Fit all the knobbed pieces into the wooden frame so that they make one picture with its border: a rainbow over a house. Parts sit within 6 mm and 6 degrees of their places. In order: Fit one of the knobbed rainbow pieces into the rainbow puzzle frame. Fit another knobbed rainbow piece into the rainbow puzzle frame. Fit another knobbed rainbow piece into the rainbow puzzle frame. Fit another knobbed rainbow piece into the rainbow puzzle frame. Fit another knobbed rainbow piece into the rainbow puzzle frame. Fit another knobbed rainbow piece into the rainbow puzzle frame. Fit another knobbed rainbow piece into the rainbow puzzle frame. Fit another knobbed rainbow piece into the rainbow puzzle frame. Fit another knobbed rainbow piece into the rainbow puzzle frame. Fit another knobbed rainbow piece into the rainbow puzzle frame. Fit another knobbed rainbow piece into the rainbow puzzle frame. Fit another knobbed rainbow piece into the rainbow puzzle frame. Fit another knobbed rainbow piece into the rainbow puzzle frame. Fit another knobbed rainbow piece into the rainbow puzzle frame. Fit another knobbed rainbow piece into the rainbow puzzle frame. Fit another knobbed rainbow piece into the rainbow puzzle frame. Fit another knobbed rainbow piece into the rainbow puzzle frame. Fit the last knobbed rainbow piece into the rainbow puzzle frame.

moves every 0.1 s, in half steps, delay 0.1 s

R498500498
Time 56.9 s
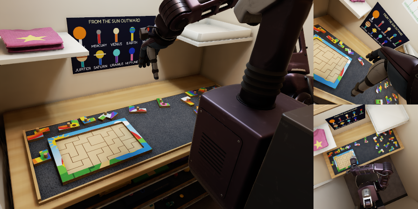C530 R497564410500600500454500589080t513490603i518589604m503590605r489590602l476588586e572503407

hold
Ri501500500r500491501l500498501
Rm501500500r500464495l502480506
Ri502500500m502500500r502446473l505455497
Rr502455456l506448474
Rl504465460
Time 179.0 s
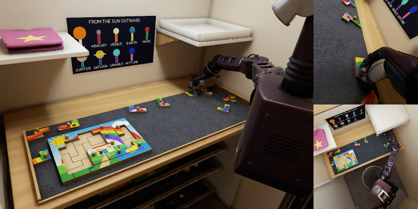C530 R562637529500600500401500511011t513527604i520551605m505551605r492534555l483533550e607577469

Rt500504500i500495500m500495500
Rt500504500i500494500m500495500
Rt500501500i500498500m500499500
Rt500504499i499498499m500499499r500500499l500500499
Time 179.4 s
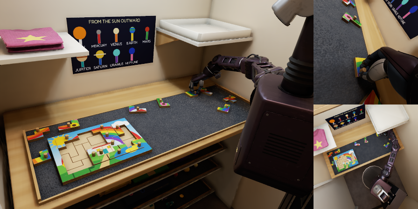C530 R562637529500600500401500511006t513528605i521547606m506548606r492534555l483533550e607577469

R501500496r500500498l500500498
hold
Rr500500498l500500498
hold
hold
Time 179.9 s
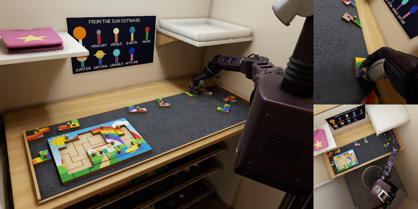C530 R562637529500600500401500511006t512529605i520548606m506548605r492534553l482533547e607577468

hold
hold
hold
R501498496
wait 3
R500480498
R499460496
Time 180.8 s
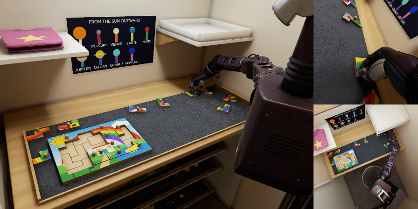C530 R562637529500600500401500511006t512529605i520548606m506548605r492534553l482533547e608576468

R491448492500504500500
R482452487500508500500
R458468472500516500500
R434486458500524500500
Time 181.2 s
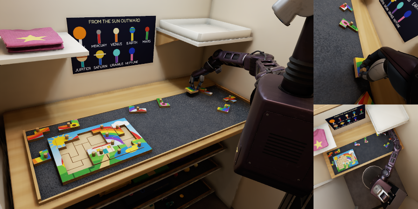C530 R560628527500600500401500514006t512529605i520548606m506548605r492534553l482533547e612571467

R415496444500530500500
R406498436500532502500t502503499r500501499l500501499
R401498431498534502500
R399498429498534502500
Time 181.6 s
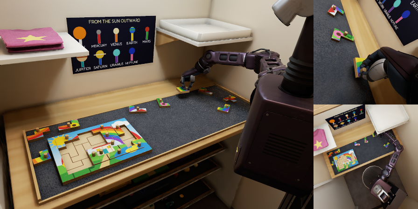C530 R540627514500600500407500537006t513529605i520548606m506548605r492534552l482533547e613571467

R399498427500534502500
R400498423500534502500
R401498419500536500500
R399498415500536500500e423526511
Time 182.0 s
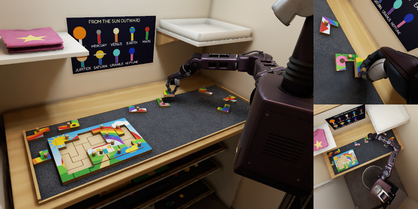C530 R522627501500600499417500555006t514529605i520548606m506548605r492535552l482534547e604575469

R400498413500536500500t499503499
R404498412500534500500
R410498413500534500500
R418498416500532500500e394510489
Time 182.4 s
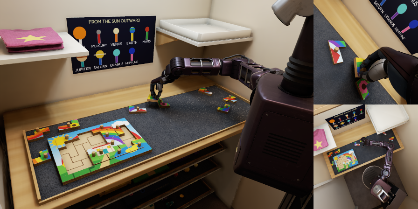C530 R502627484500600499432500574006t513529604i520548606m506548605r492535552l482534547e584582470

R427498420500528500500e397490486
R433498423500524500500e403458485
R436500424500524500500e395436475
R435498421500526500500e389422464
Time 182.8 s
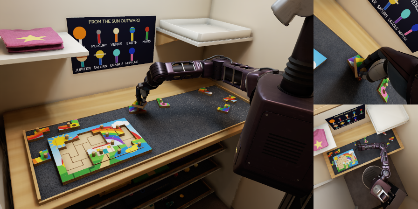C530 R487627468500600499448500585006t513529604i520548606m506548605r492535552l482534547e562575466

R432498415500530500500
R431498410500532500500
R430496404500534500500e381434405
R431496398500534500500e384446388
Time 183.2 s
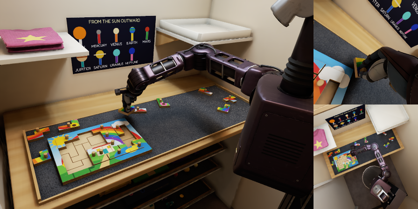C530 R473627451500600500467500594006t513529604i520548606m506548605r492535552l482534547e538561452

R433498399500534500500e396464376
R437500399500534500500e408482366
R439498400500534500500e422494356
R444500403500532500500e435510350
